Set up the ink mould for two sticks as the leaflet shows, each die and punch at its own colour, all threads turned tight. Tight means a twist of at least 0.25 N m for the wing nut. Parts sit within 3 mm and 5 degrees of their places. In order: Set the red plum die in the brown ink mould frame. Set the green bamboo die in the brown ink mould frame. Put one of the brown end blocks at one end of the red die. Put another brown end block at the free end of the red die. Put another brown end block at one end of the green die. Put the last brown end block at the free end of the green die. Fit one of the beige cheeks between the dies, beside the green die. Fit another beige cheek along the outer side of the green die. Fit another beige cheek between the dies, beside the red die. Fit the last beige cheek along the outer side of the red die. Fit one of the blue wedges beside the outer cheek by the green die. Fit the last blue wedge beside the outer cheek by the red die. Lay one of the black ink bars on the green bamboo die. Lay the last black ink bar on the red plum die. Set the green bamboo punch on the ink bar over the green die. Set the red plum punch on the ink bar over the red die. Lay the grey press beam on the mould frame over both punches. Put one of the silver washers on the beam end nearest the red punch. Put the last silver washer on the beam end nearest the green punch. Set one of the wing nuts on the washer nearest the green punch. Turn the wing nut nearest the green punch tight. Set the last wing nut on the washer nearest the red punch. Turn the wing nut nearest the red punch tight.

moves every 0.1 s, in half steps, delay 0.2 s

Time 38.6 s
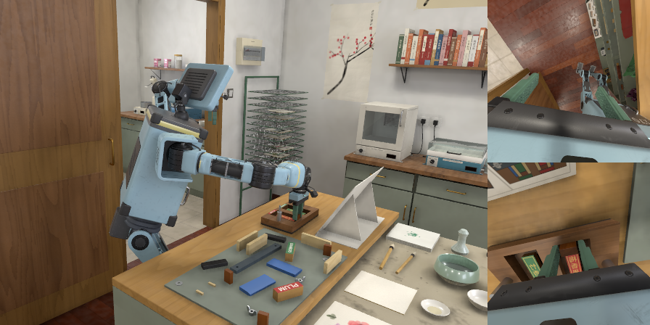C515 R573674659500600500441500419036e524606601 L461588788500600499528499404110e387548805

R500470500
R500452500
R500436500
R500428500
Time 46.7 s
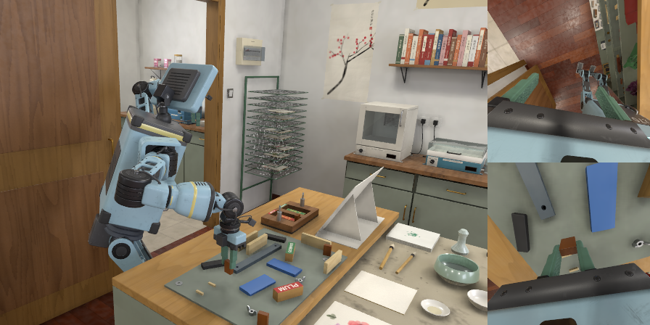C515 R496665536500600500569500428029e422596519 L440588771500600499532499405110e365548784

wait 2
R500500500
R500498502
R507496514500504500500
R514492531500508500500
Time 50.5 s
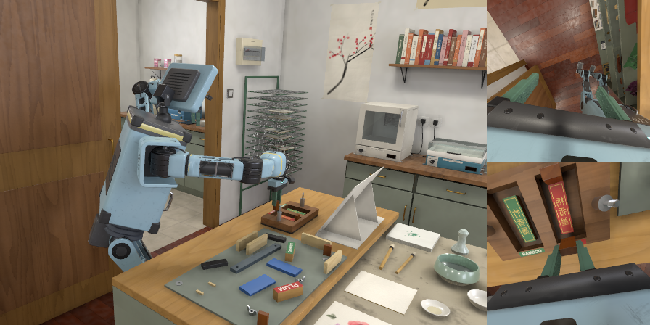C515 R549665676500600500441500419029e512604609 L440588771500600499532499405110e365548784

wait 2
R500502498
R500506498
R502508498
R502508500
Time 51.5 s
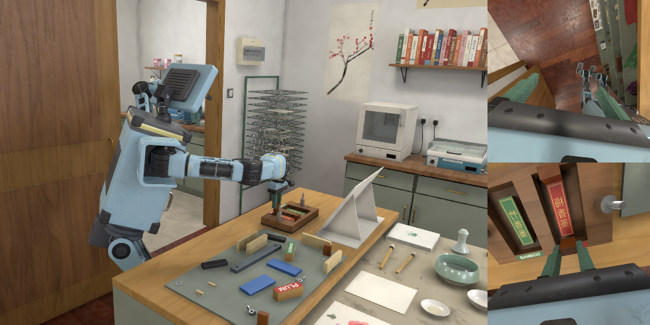C515 R549668676500600500441500419029e512606609 L440588771500600499532499405110e365548784

R498504500
R498506500
R498508502
R498510502
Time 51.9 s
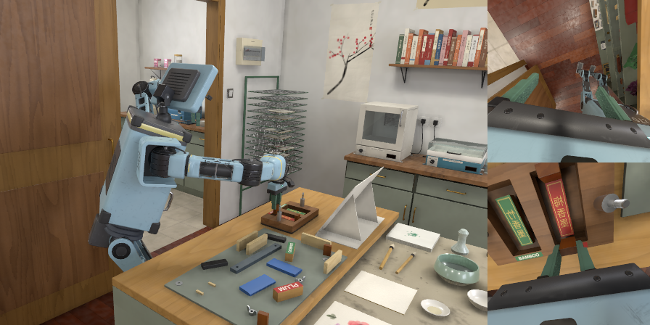C515 R549669676500600500441500419029e512607609 L440588771500600499532499405110e365548784

R498510500
R498510500
R500512500
R500512502
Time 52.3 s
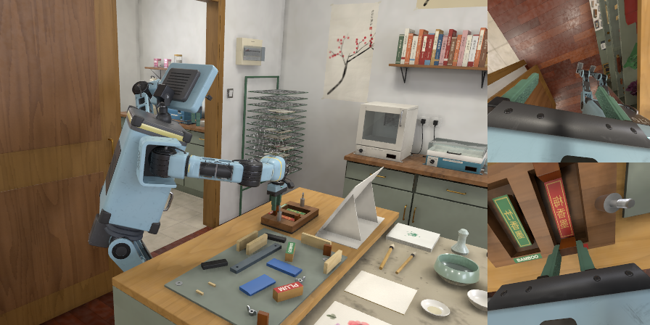C515 R549671676500600500441500419029e512608609 L440588771500600499532499405110e365548784

R500510502
R498508500
R498506500
hold
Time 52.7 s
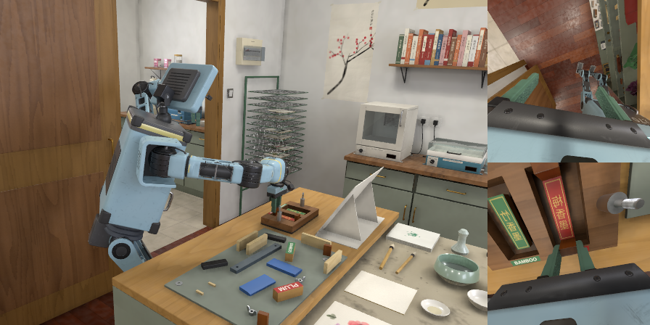C515 R549673676500600500441500419029e512609610 L440588771500600499532499405110e365548784

hold
R500500502500500500510
R500500500500500500507
hold
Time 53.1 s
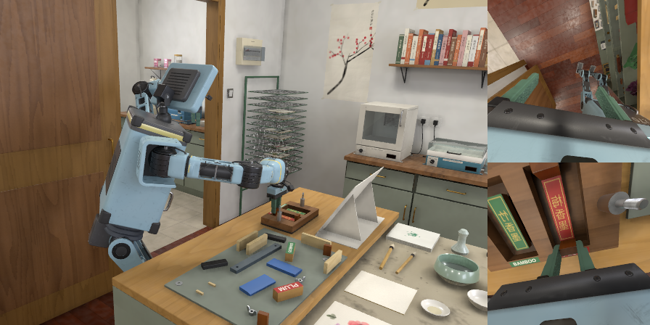C515 R549674676500600500441500419030e512609610 L440588771500600499532499405110e365548784

hold
R500500500
R500498500
R500494500
R500478500
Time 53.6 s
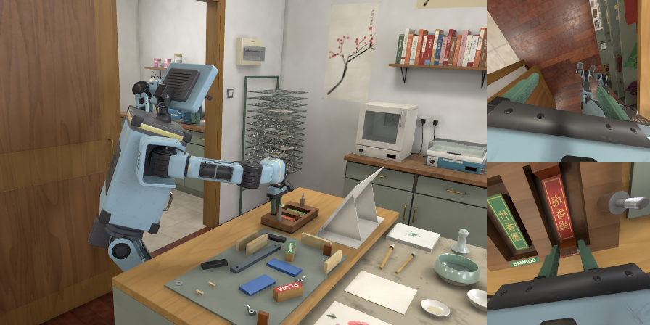C515 R549674676500600500441500419036e512609610 L440588771500600499532499405110e365548784

R500460500e504474496
R500436496e504460492
R499420488500502500500e503458482
R496426466500508500500e504462458
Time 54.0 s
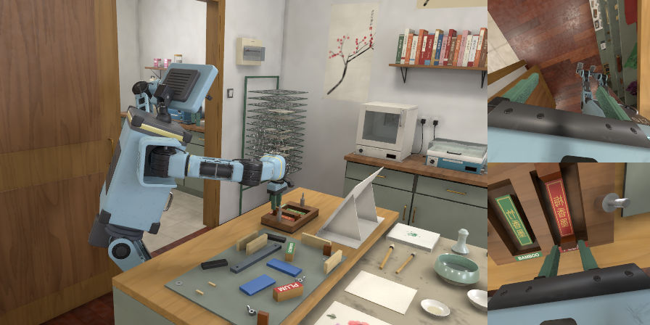C515 R549665676500600500441500419036e512604608 L440588771500600499532499405110e365548784

R493448436500514500503
R489470406500518500500
R486488389500522502503
R483500379500524502500
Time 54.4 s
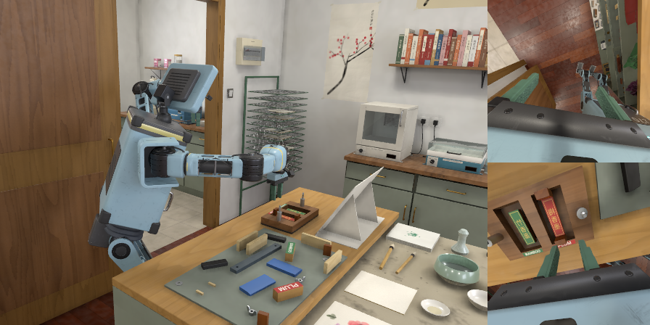C515 R547653663501600500434501425039e512598594 L440588771500600499532499405110e365548784

R485502379500524500500e470496387
R485504379498524500500e462494394
R483504381498524502504e454498400
R483508381500524502500e449502405
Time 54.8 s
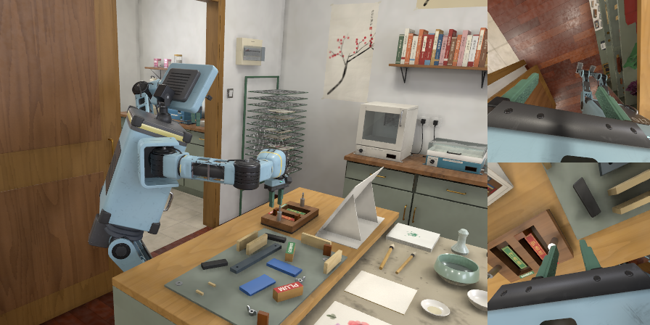C515 R544653636501600500421501438041e506598569 L440588771500600499532499405110e365548784

R485510379500524500500
R483514379498524500500
R485510381500524500500
R485510379500526502500
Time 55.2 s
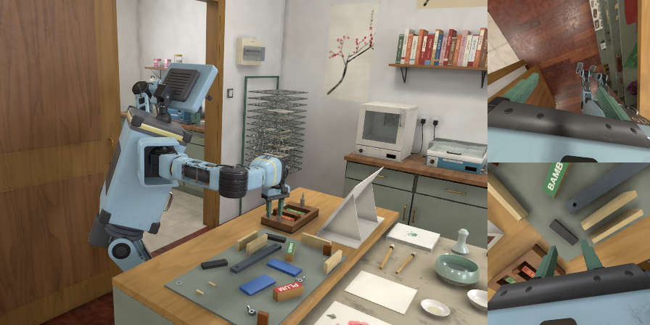C515 R540655610501600500411501454045e493599548 L440588771500600499532499405110e365548784

R485510379498524502500
R483510381498524500500
R483512381500524500500
R485510379500524500500
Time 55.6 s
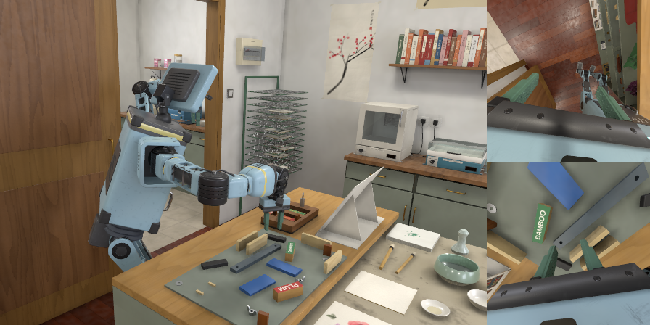C515 R536658580500600500403500474045e477599534 L440588771500600499532499405110e365548784

R485512379500524500500
R483510381498524500500
R483510379498524500500
R485510379500524500500
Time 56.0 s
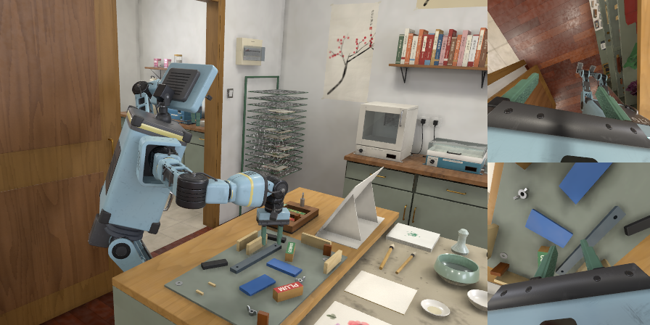C515 R532660556500600500401500490045e462598526 L440588771500600499532499405110e365548784

R485512381500526500500e459500484
R485510381500526500500e465502488
R485510381498524500500e475502491
R485510379498524500500e484500495
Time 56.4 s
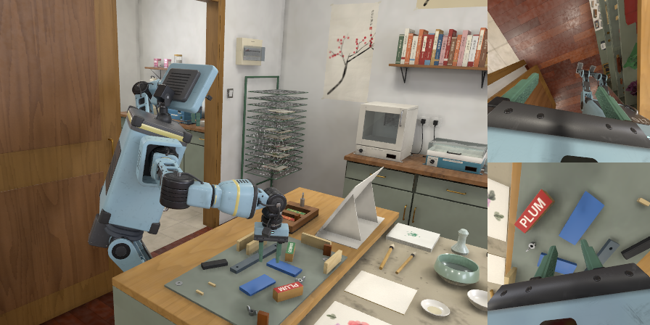C515 R529663530500600501400500509045e453598522 L440589771500600499532499405110e365548784

R483514379498524500500
R483512381500524500500
R486510383500524500500
R486512393498522500500
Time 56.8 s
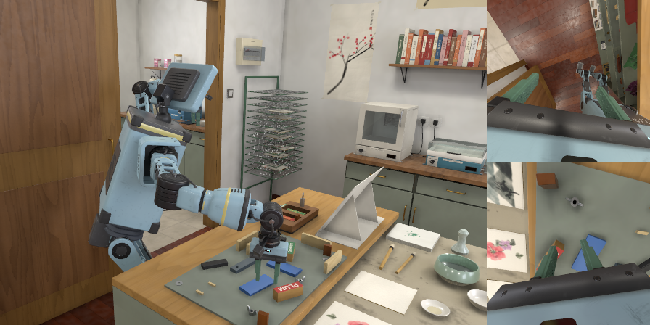C515 R525665503500600501404500527045e452598522 L440588771500600499532499405110e365548784

R489516406498518500500
R493514436498512500500
R496512466498508500500
R499506486
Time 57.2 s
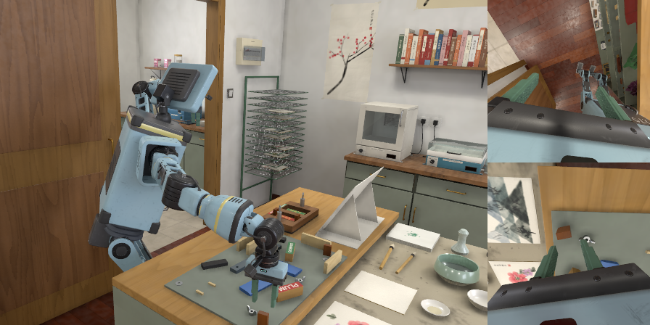C515 R522668483500600500408500540045e459599524 L440588771500600499532499405110e365548784

hold
hold
hold
R500506500
R502512500500498500500
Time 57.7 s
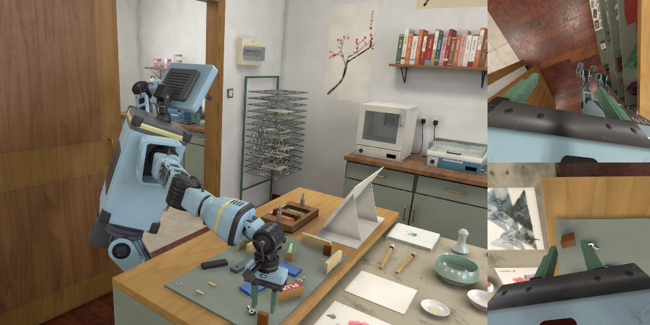C515 R522669481500600500409500542045e460599525 L440588771500600499532499405110e365548784

R502522500
R500532500
R500532500
R500524500
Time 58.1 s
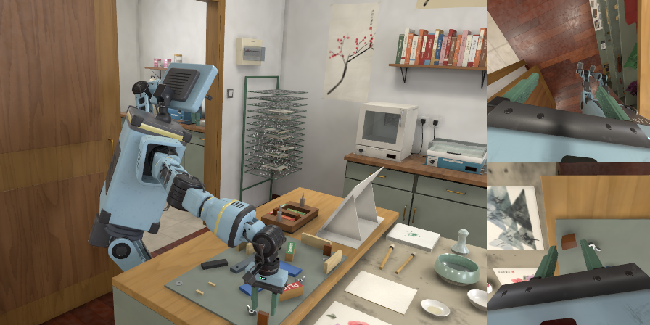C515 R522672481500600500409500541045e462600525 L440588771500600499532499405110e365548784

hold
hold
R500500500
R500500500500500500479
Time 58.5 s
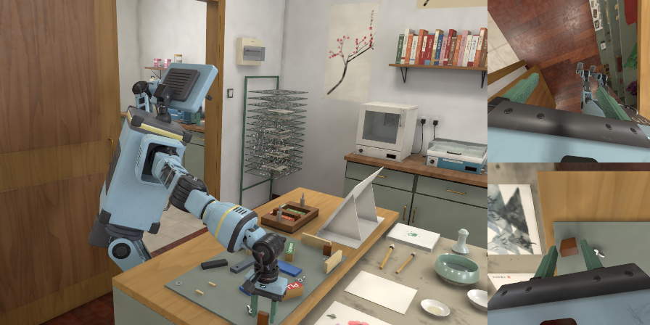C515 R522676481500600500409500541045e463601526 L440588771500600499532499405110e365548784

hold
hold
hold
hold
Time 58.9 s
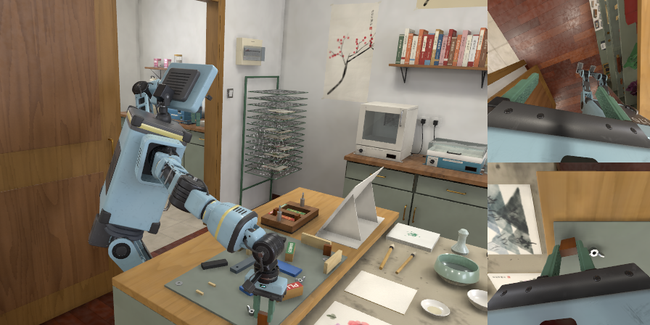C515 R522676481500600500409500541029e463601526 L440588771500600499532499405110e365548784

R500500500500500500492
R500494500
R500482500
R500464500
R500448500
R500446500
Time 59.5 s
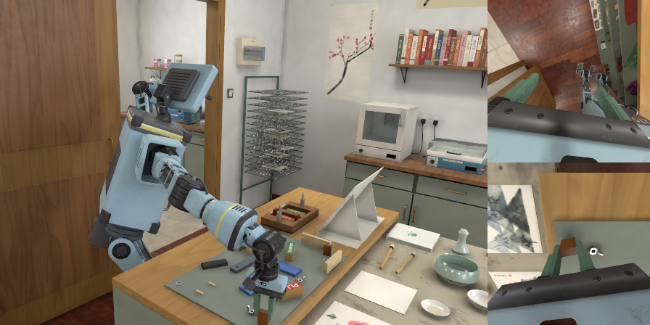C515 R522672481500600500409500541029e461600525 L440588771500600499532499405110e365548784

R500458500
R500474500
R500490500
hold
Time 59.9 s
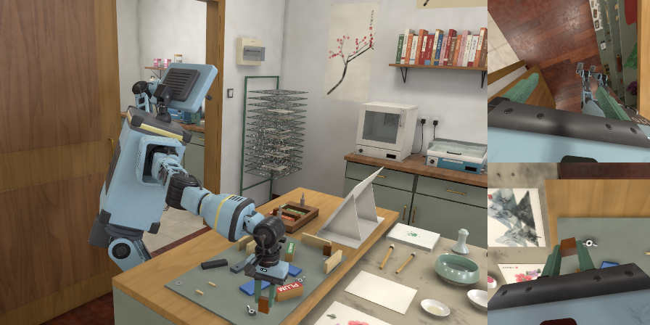C515 R522663481500600500409500541029e459598524 L440588771500600499532499405110e365548784

hold
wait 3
R502502502
R502502502500500500504
hold
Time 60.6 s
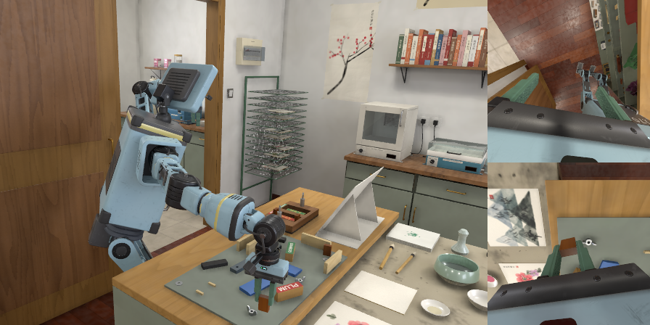C515 R522663481500600500409500541029e459598524 L440588771500600499532499405110e365548784

hold
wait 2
B503502500
B510506500
B519513500
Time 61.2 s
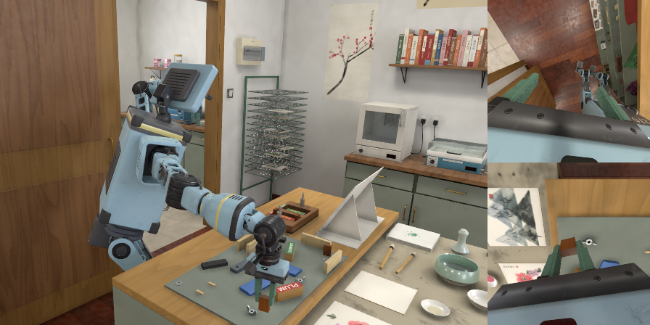C515 R523663482500600500409500541029e460598525 L440588771500600499532499405110e365548785

B529520500
B538525500
B545529500
B549532500
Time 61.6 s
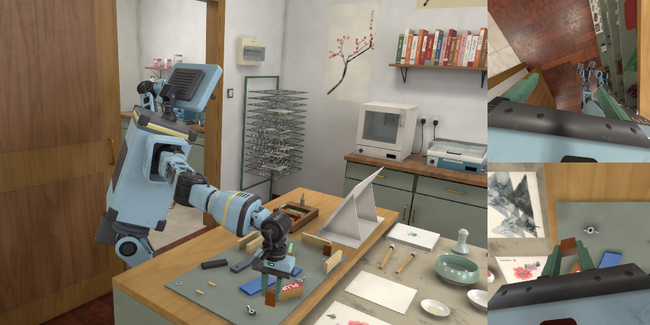C515 R531663493500600500409500541029e468598536 L448588782500600500532499405110e374548796

B551534500
B550533500
B547531500
B543528500
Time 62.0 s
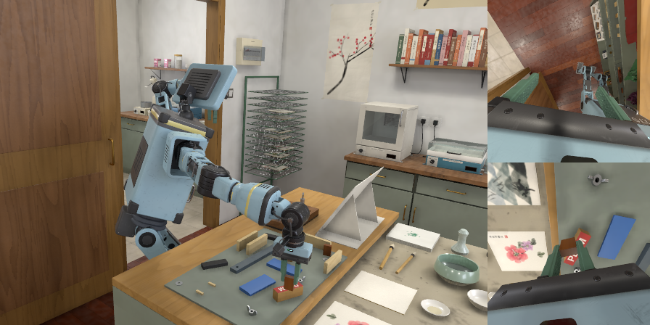C515 R549663517500600500409500541029e484598557 L467589806500600499532499405110e390548817

B536524500
B528519500
B518512500
B508505500
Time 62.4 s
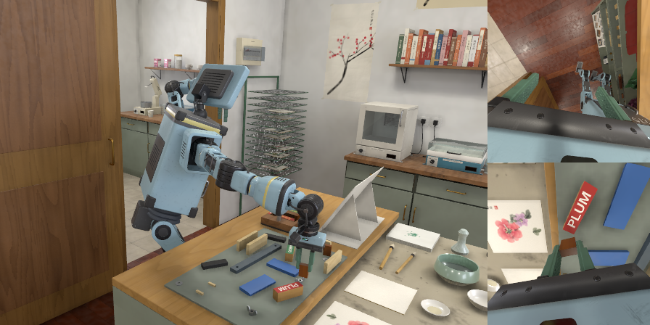C515 R560663530500600500409500541029e496598572 L477589820500600499532499405110e402548833

hold
hold
hold
hold
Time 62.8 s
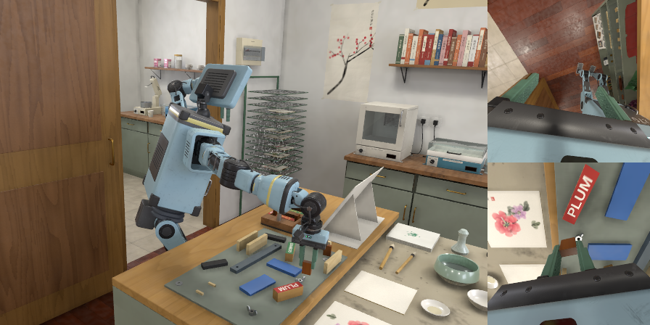C515 R560663531500600500409500541029e497598574 L478588821500600499532499405110e403548834

hold
hold
hold
hold
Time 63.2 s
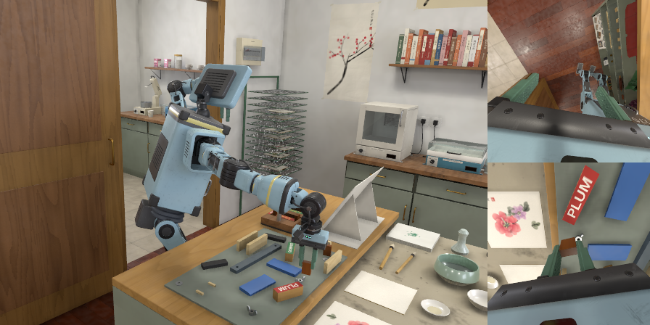C515 R561663532500600500409500541029e498598574 L478588821500600499532499405110e403548834

hold
R501494516500496500500
R500488536500492500500
R500482564500484500500
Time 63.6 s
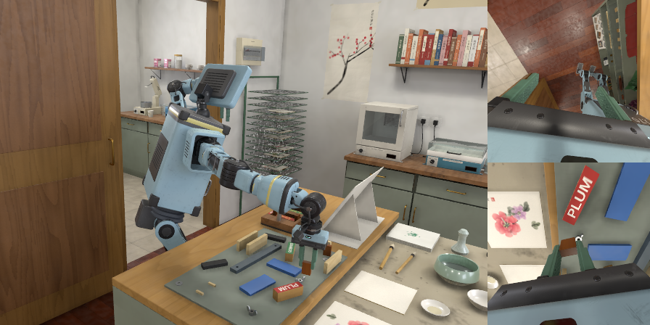C515 R561663533500600500408500540029e496598574 L478588821500600499532499405110e403548834

R501480592500478500500
R502480610502474500500
R500480618502472500500
R501480622502472500500
